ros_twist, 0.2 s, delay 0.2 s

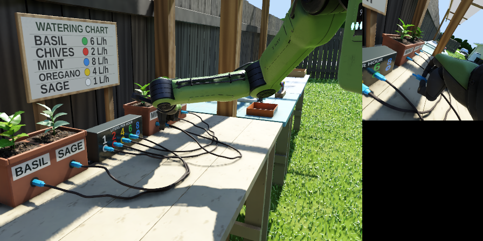R 343 -621 87, 6 -36 -93, -41 -86 31, 1, tips 18 36 106, 19 59 107, 6 45 62, -10 43 55. Base. Camera 403 329 370, -12 -96 -26, -99 12 0

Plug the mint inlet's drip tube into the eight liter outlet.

twist: {linear: {x: 0.050, y: -0.066, z: -0.077}, angular: {x: 0.16, y: -0.13, z: -0.10}}
gripper: {position: 0.000}
thumb: {thumb_x: 0.000, thumb_y: 0.000, thumb_z: 0.000}
index: {index_x: 0.000, index_y: 0.000, index_z: 0.000}
middle: {middle_x: 0.000, middle_y: 0.000, middle_z: 0.000}
ring: {ring_x: 0.000, ring_y: 0.000, ring_z: 0.000}
cmd_vel: {linear: {x: 0.000, y: 0.000}, angular: {z: 0.00}}
